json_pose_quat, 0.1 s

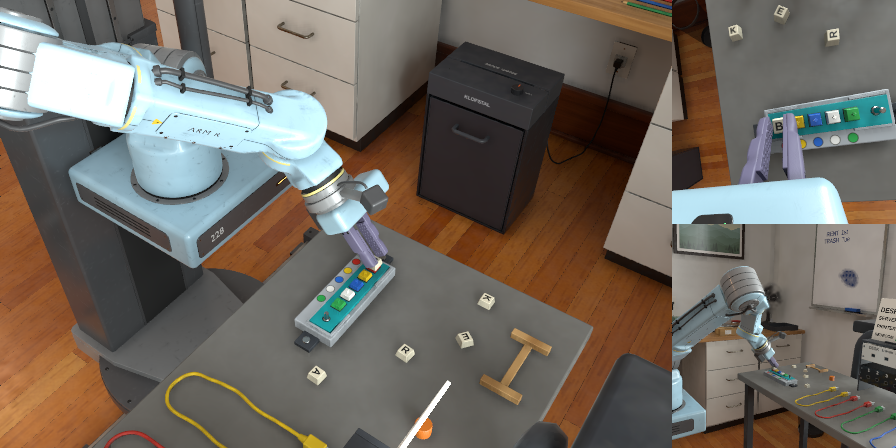R 488 -60 870, 64 1 -77, 1 -100 -1, 13. Camera 820 -597 1529, -42 59 -69, 81 58 0
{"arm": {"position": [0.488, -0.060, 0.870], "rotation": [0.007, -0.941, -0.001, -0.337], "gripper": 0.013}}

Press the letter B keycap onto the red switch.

{"arm": {"position": [0.489, -0.060, 0.859], "rotation": [0.006, -0.945, -0.001, -0.327], "gripper": 0.008}}
